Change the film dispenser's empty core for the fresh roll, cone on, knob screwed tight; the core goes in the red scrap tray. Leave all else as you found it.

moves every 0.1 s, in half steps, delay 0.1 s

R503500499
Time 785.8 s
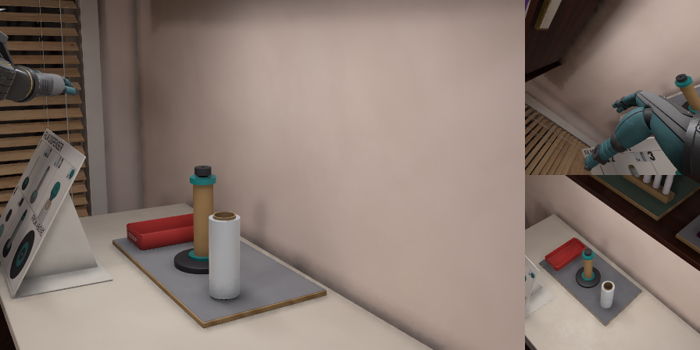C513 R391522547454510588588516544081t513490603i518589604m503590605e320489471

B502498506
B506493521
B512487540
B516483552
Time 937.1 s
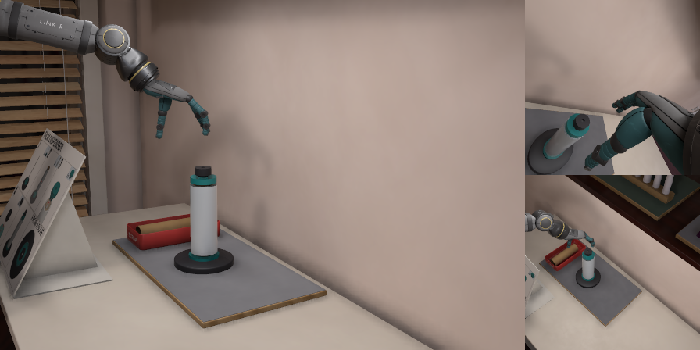C513 R459543543517598508598484489081t512490603i518589604m503589605e355491516

R441450462508476479500
R465472477505484489500
hold
hold
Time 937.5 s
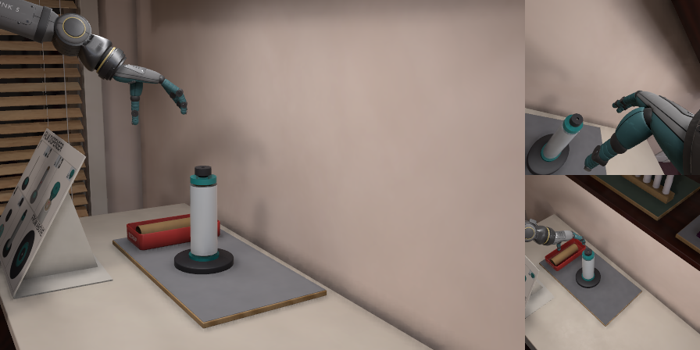C513 R450535538526595516596473501081t512489603i518589604m503589605e343480500

R501498498500500500500
R501498498
hold
hold
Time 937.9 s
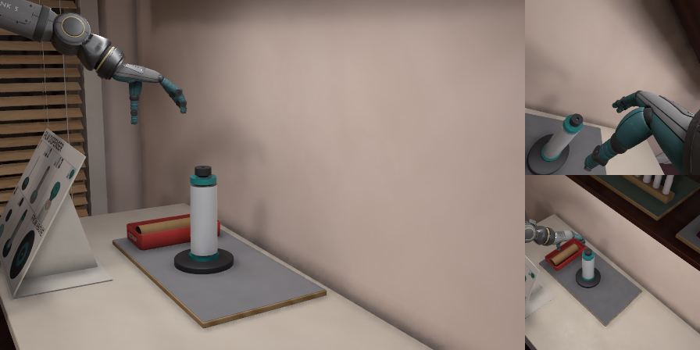C513 R450535537526595516596473501081t512489603i518589604m503589605e342480498

hold
hold
hold
hold
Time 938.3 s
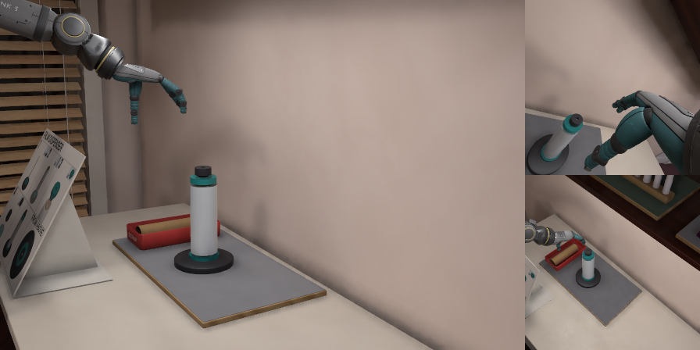C513 R450535537526595516596473501081t512489603i518589604m503589605e342480498

hold
hold
hold
hold
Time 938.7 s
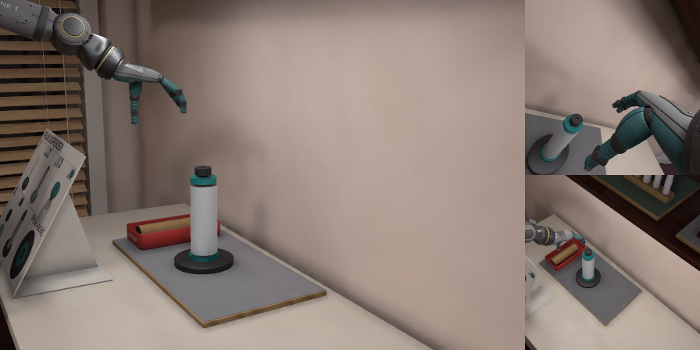C513 R450535537526595516596473501081t512489603i518589604m503589605e342480498

done
